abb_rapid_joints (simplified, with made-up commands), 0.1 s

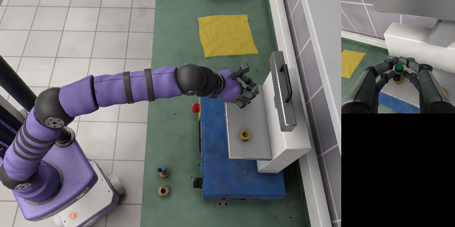R joints -79 33 -19 59 22 38 74, 316 713 361, 23 76 -61, 96 -29 0, 0, tips 18 -5 146, 18 8 146, -18 17 147, -18 -14 147. Torso joints 516. Camera 530 273 1077, -36 25 -90, 58 81 0
MoveAbsJ [-79.3,32.7,-18.7,58.6,22.1,38.5,74.5], v10, fine, tool0;
g_MoveTo 0.0;
Set_thumb [18.4,-5.3,145.9];
Set_index [18.4,7.6,146.1];
Set_middle [-18.4,16.8,147.4];
Set_ring [-18.4,-13.8,146.7];
Set_torso [515.8];

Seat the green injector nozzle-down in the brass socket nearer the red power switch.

MoveAbsJ [-80.1,30.3,-18.0,65.1,22.4,31.1,72.3], v300, fine, tool0;
Set_thumb [18.4,-2.8,144.4];
Set_index [18.4,4.6,144.1];
Set_middle [-18.4,9.5,144.5];
Set_ring [-18.4,-7.9,144.5];
